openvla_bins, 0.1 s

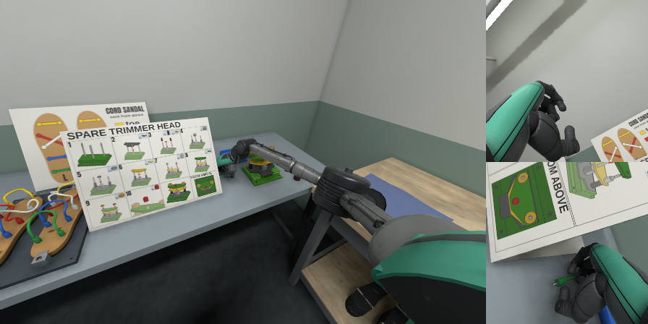R -86 65 750, 2 71 71, -94 -22 24, 12, tips 17 28 106, 17 67 108, 6 44 74, -10 40 66, -22 39 59. L -391 -226 73, -37 15 92, 25 97 -6, 15, tips 17 -26 106, 17 -68 108, 7 -43 74, -10 -40 66, -21 -39 59. Base. Head -27 28. Camera 472, 5 -83 -55

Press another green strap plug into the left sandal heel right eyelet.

128 128 128 128 128 128 23 127 130 129 128 126 128 128 128 128 128 128 128 128 128 128 128 128 128 128 128 128 39 128 128 128 128 128 128 128 128 128 128 128 128 128 128 128 128 128 128 128 128
